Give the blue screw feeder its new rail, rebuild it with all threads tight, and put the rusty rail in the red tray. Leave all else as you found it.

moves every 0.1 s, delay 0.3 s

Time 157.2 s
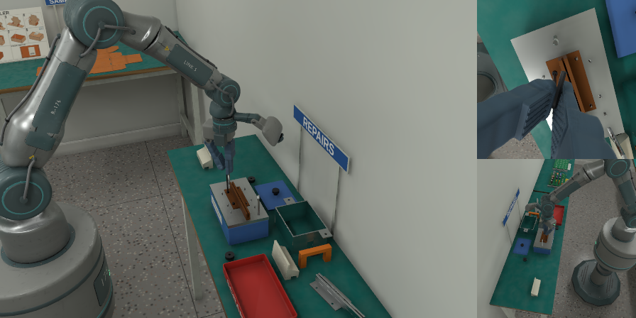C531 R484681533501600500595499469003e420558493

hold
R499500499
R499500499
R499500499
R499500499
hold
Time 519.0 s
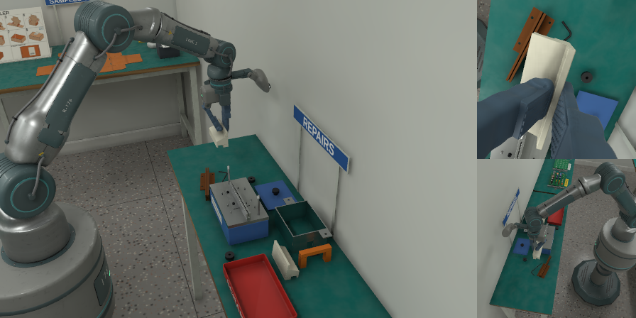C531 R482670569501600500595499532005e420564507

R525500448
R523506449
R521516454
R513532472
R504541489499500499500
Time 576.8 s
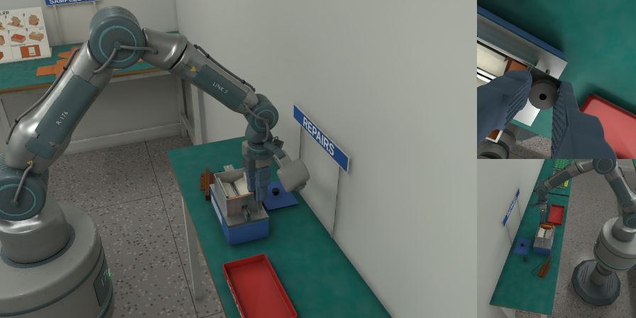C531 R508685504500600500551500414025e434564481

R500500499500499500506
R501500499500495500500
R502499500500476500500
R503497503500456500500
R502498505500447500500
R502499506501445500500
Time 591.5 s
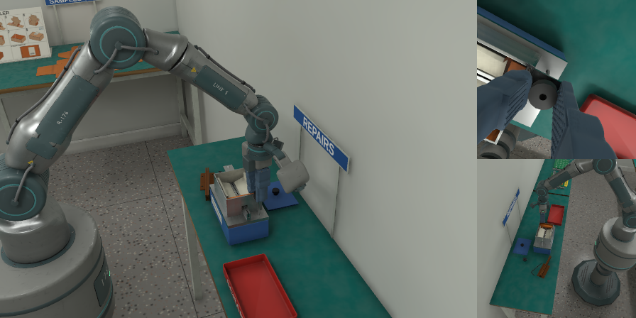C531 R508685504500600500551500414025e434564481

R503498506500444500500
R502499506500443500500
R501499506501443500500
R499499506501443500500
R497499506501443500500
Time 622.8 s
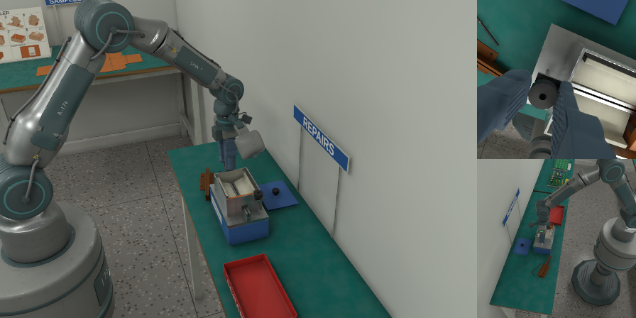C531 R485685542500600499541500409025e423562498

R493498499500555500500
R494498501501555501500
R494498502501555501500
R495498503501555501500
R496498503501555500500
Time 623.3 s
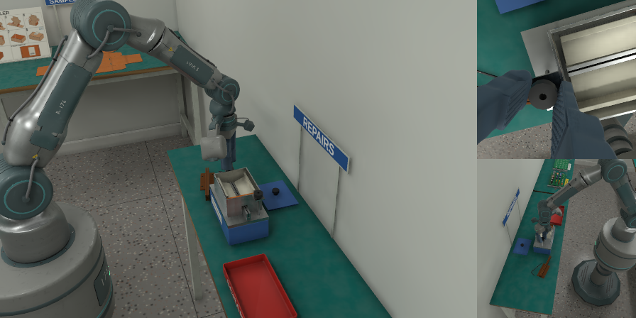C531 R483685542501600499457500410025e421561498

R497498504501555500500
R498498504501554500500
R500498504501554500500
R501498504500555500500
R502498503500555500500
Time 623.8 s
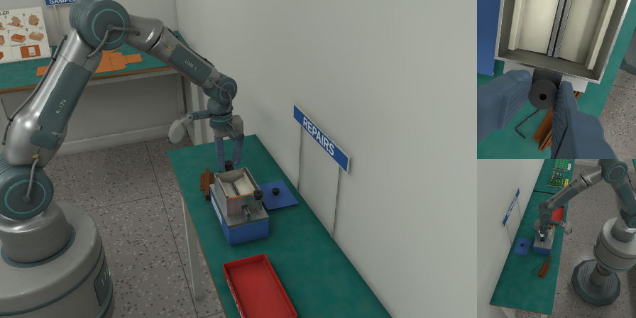C531 R481685545500600499400500492025e421561500

R503498503501555499500
R504498502501555499500
R505498501500555499500
R505498499500555499500
R505498498500555499500
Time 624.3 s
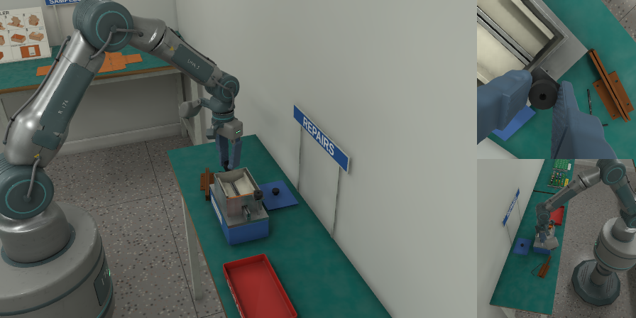C531 R482685548500600500443500582025e422563501

R505498497499555499500
R505498496499555499500
R504499495499555499500
R503499494499555499500
R502499493499555500500
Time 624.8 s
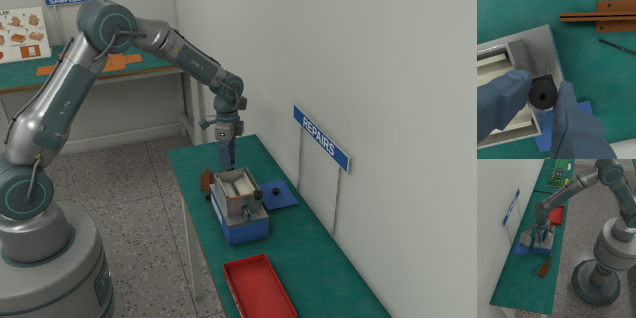C531 R485685548500600500543500590025e424564501

R501499493499555500500
R500499492499554500500
R499499492499554500500
R498499492499555500500
R497499493499551500500
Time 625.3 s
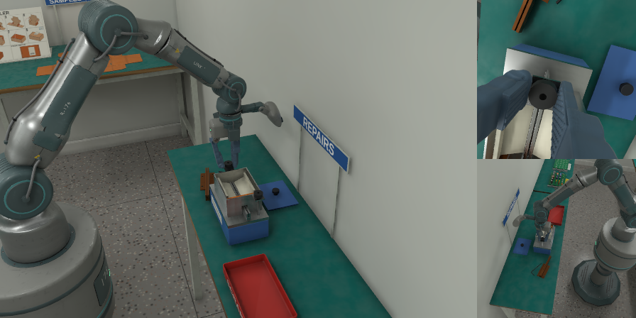C531 R487685545500600500600500498025e425564500

R497499495499531500500
R498499497500511500500
R499499498
hold
R499499498500499500510
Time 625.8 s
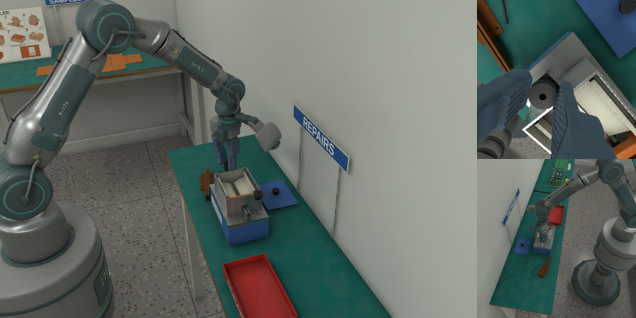C531 R486685543500600500575500434025e424563499

R500499498499499500506
R501499498499495500500
R502498500500476500500
R502498504501456500500
R501499506501446500500
R500499506500445500500
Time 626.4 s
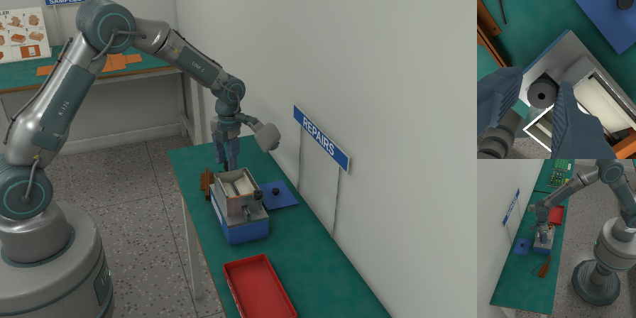C531 R487685543500600500579500439031e424563499

R499498506500445500500
R497498506501445500500
R496499505501445500500
R495499504500445500500
R494498503500446500500
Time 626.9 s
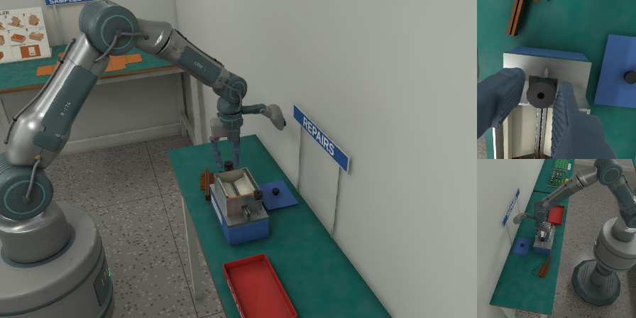C531 R488685546500600499594500535031e425564501

R493498501501446501500
R492498500501445501500
R492499499500445500500
R492499498500445500500
R493499496500445501500
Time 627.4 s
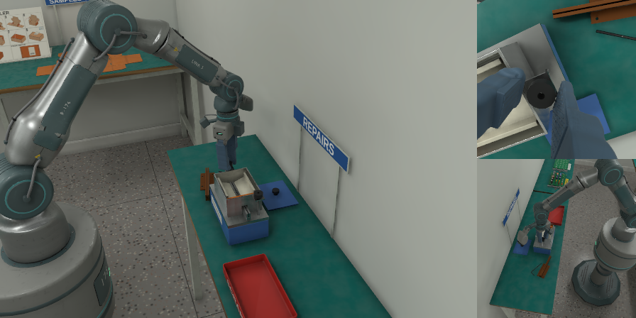C531 R485685549500600500517500598031e423564502

R494498494500446501500
R495498494500446501500
R496499493500445500500
R497499492500445500500
R498498492500445500500
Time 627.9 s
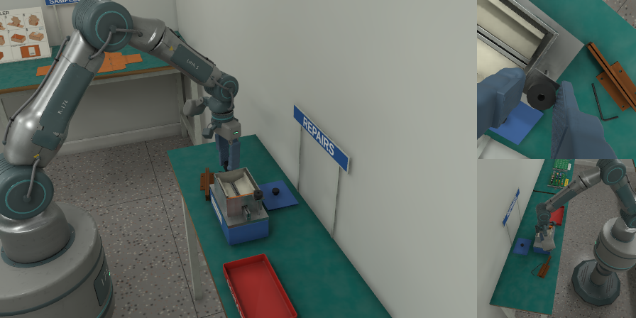C531 R481685547500600500423500564031e421562501

R499499492500445501500
R501499493500446501500
R503499493500446500500
R504498494500445499500
R504498495500445499500
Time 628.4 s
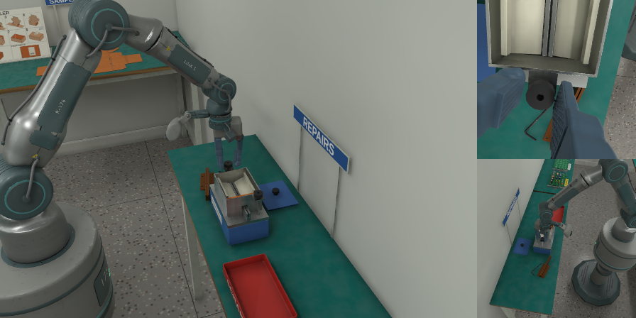C531 R481685544500600500406500466031e421561499

R505498496500445500500
R506499497500445500500
R506499499500445499500
R506499500500449499500
R503498500500469500500
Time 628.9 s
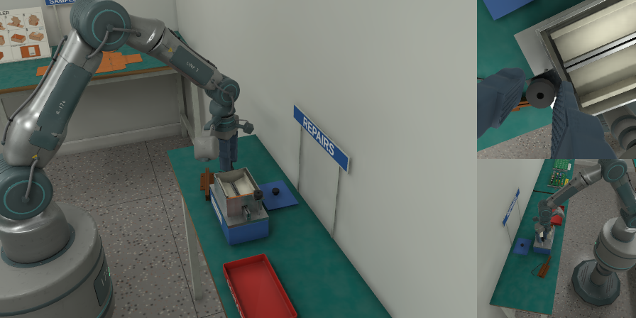C531 R483685542499600500483500401031e423561498

R500498499500490500500
hold
hold
R499499500500500499497
R499499501500500499490
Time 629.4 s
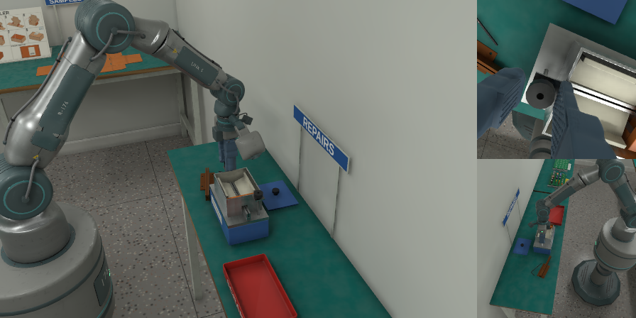C531 R486685542500600500541500409031e423562498

hold
hold
hold
R499498498501504500500
R497498497501523500496
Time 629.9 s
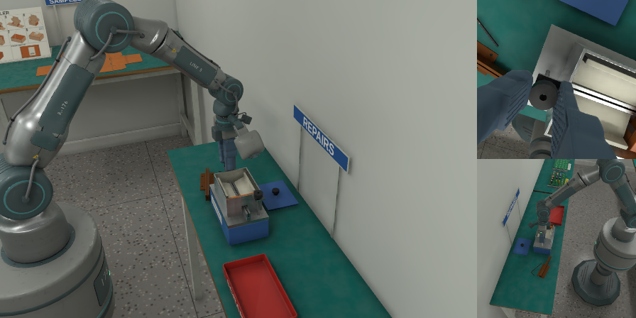C531 R485685543501600500541499409024e423562499

R495498497500544500500
R494498498500554500500
R493499499500555501500
R494499500501555501500
R494499501501555500500
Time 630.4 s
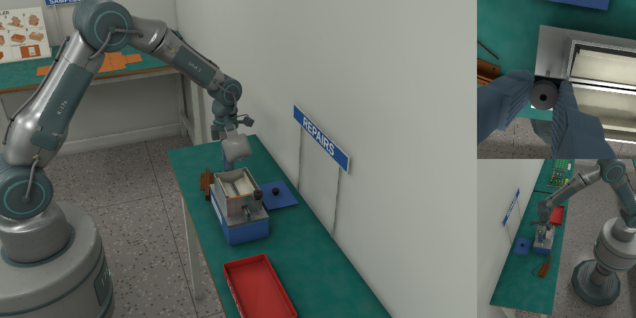C531 R484685542501600500498500400024e422561498

R495499503500555500500
R496498503500555501500
R497498504501555501500
R498499505501555500500
R499499505501555500500
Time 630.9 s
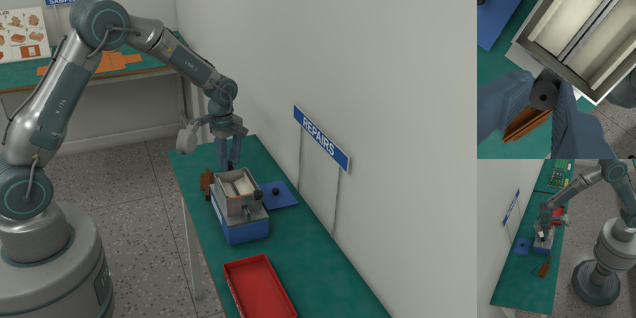C531 R481685544501600499408500462024e421561499

R500499505501555500500
R502499504501555500500
R503499504501554499500
R504499503501554499500
R505499502500555499500
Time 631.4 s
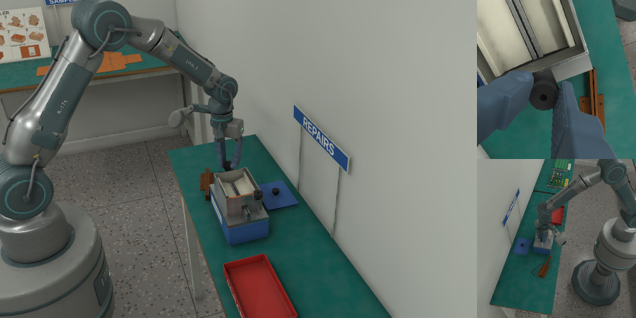C531 R481685547500600499415500553024e422562501

R505499501500555499500
R506499499500555499500
R506499498500555499500
R506499497500554499500
R505499496500554499500
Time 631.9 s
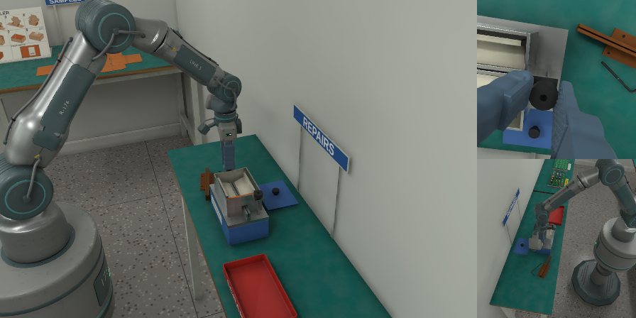C531 R484685548500600500503500600024e424564502

R504499495500555499500
R503499494500555499500
R502499493500554499500
R501499493499554499500
R500499492499555500500
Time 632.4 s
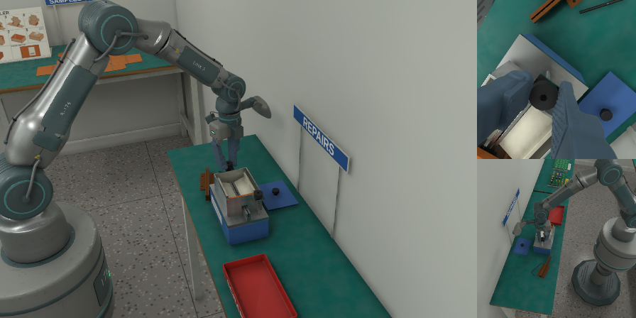C531 R487685547500600500588500548024e425564501

R498499492499555500500
R498499493499551500500
R498499495499531500500
R499499497499511500500
hold
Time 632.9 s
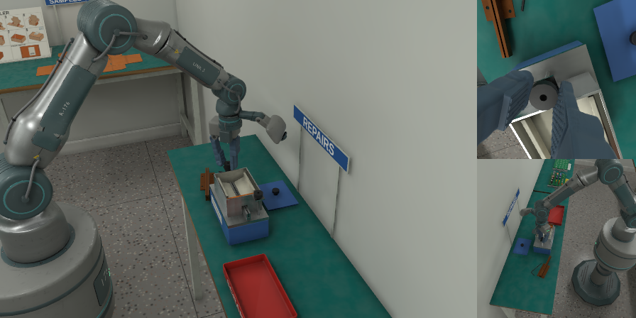C531 R487685544500600501581500441024e424563499

hold
R501499497500499500510
R501499497500495500507
R503499499500475499500
R503499503500454499500
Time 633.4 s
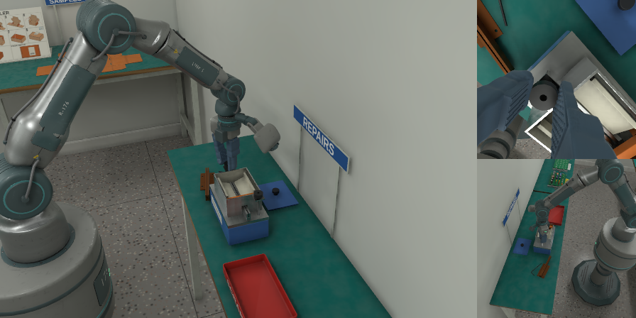C531 R486685543500600500574500433024e424563499

R501498506500444500500
R499498507500443500500
R498498506500443500500
R496499506501443500500
R495499505501443500500
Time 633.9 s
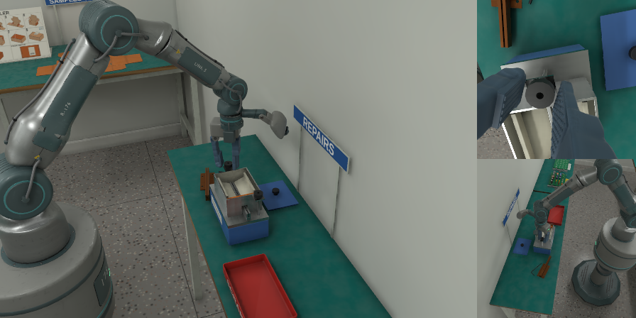C531 R488685545500600500600500506031e425564500

R494498503500444500500
R494498502500444500500
R493499502501443501500
R492499500501443501500
R492498499500443500500
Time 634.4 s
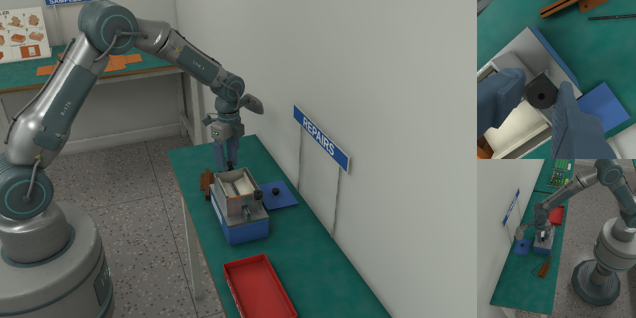C531 R486685548501600499541500591031e424564502

R492498497500443500500
R493499495500444501500
R495499494500444501500
R495498493500443500500
R496498492500443500500
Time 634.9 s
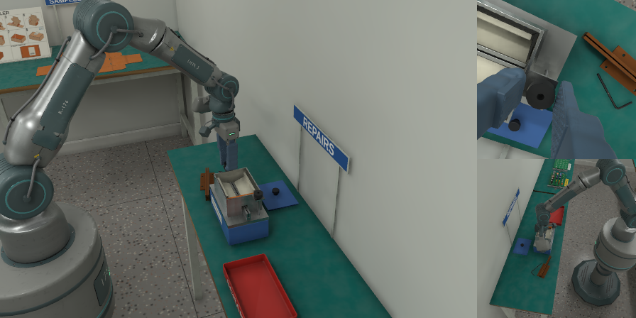C531 R482685548500600500439500579031e422562501

R498498492500444500500
R499499492500444500500
R500499492499443500500
R502499493499443500500
R503499494500447500500
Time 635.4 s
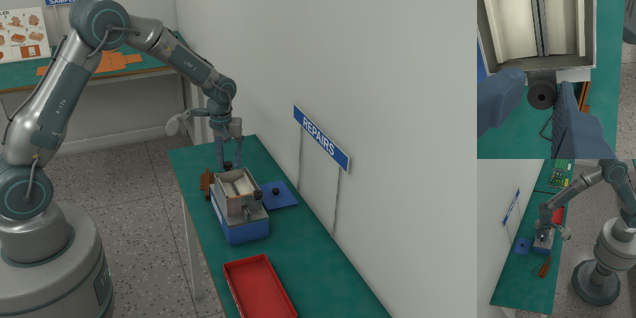C531 R481685545501600501401501483031e421561499

R502499495500467500500
hold
hold
hold
R500498500500500500497
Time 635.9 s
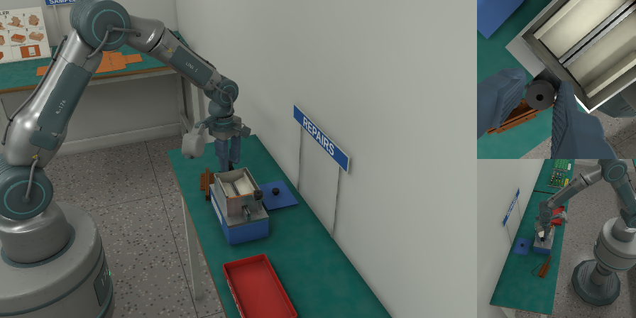C531 R482685542500600500438500421031e421561498

R500497501500500500491
hold
R498498499500504500500
R497498501500523500496
R496498503500543500500
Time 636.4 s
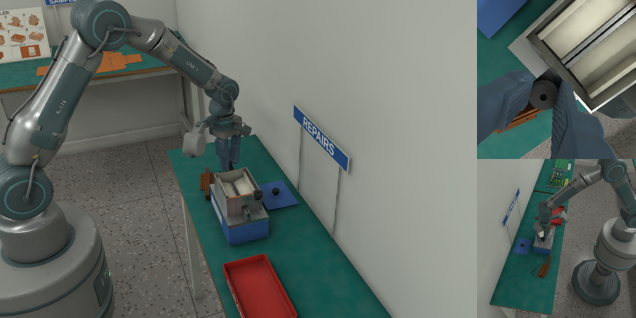C531 R482685543500600500438500422024e422561498

R496498504500552500500
R497498505500553500500
R498498505501554500500
R500498505501554499500
R501498505501553499500
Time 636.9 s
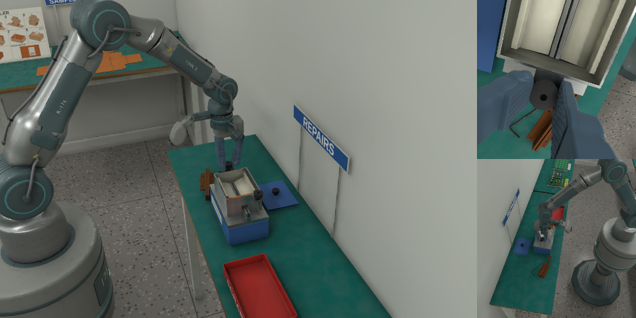C531 R481685545500600499400500495024e421561500

R502498505501553499500
R503498504501554499500
R504498503501554499500
R505498502500553499500
R506498501500553499500
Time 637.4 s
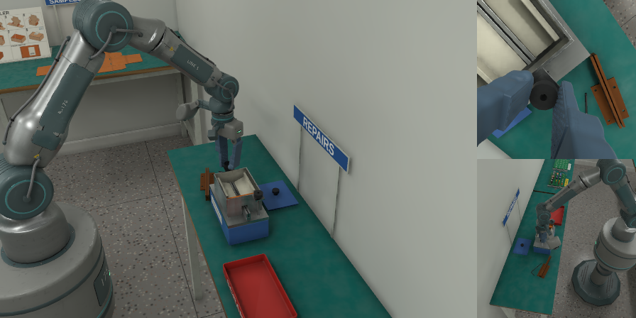C531 R482685548500600499436500577024e422563501

R506498500500554498500
R506498499500550498500
R504498499500530499500
R502498499500510499500
hold
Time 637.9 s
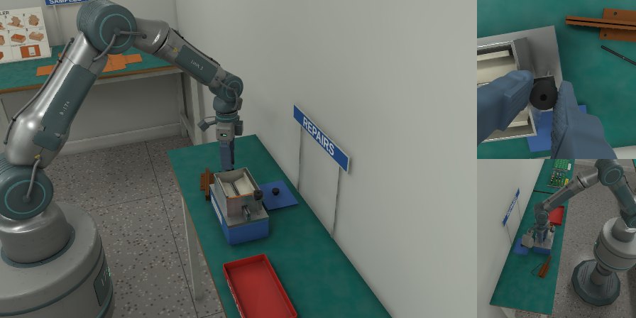C531 R485685548499600500530500595024e424564502

hold
R500498500500499499490
hold
hold
hold
hold
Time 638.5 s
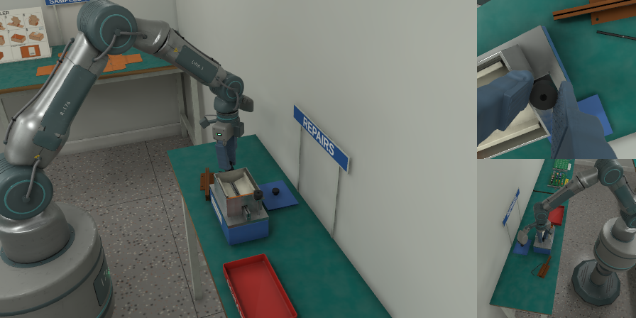C531 R485685548500600500539500592024e424564502

hold
R501498499500508500500
R502498499500516500500
R503498499500518500500
R502498498500518500500
R502498498500519500500
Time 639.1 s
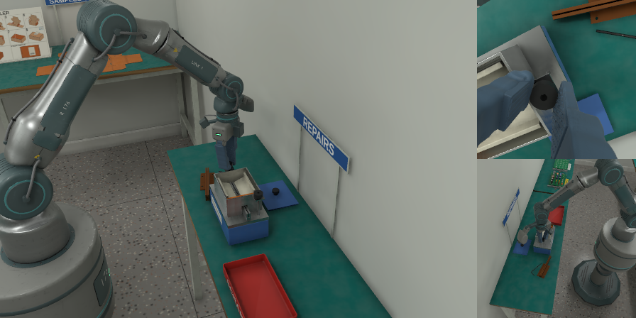C531 R485685548500600500547500588023e424564501

R502498498500519500500
R502498498500519500500
R502498498500519500500
R502498498500519500500
R502498497500519500500
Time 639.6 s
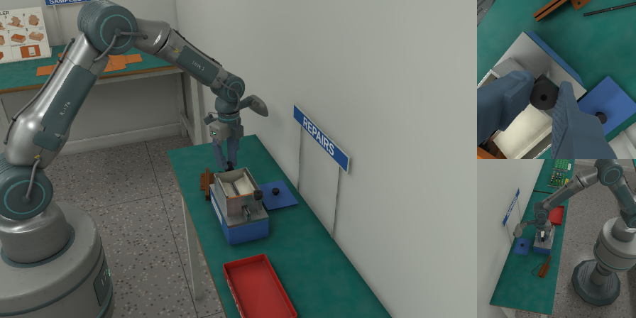C531 R486685547500600500578500563023e424564501

R502498497499519500500
R502498497499518500500
R502498498500514499500
R501498498500510499500
R501498498500508500500
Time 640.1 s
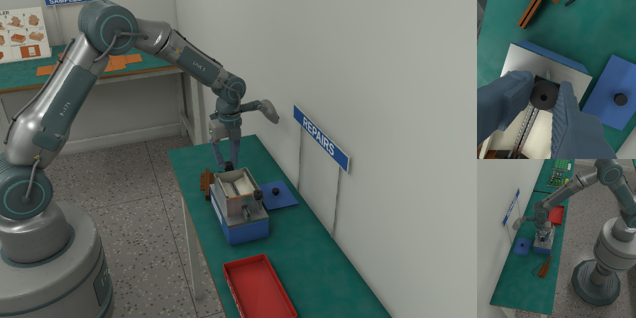C531 R487685546500600500593500536023e425564501

R499499499500497500500
hold
hold
hold
hold
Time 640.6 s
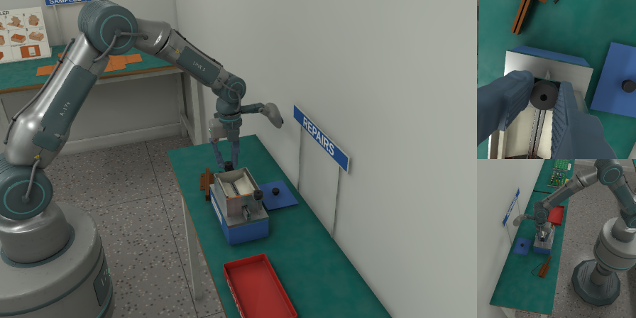C531 R487685546500600500596500527023e424564501

R500499499500499500510
R501499499
hold
hold
R498498499
hold
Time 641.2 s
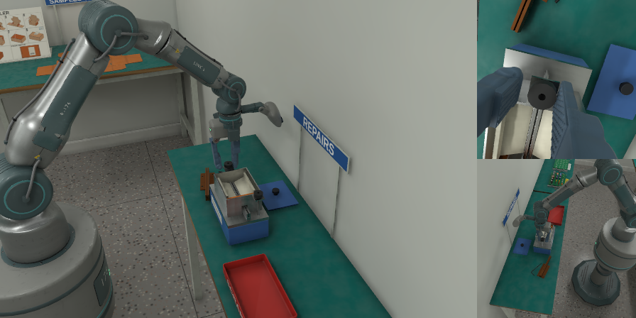C531 R488685546500600500596500528033e425564501

hold
hold
R500497499
R499493499
R499481499
R500470496500498500500
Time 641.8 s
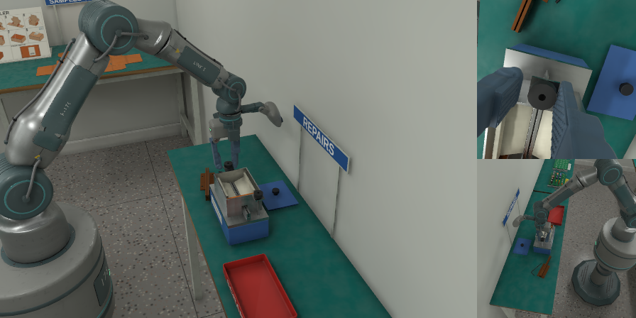C531 R487685546500600500596500528033e425564501

R509468483501489500500
R518474468501479500500
R525486457500470501500
R529495452500465501500
R530500449500464500500
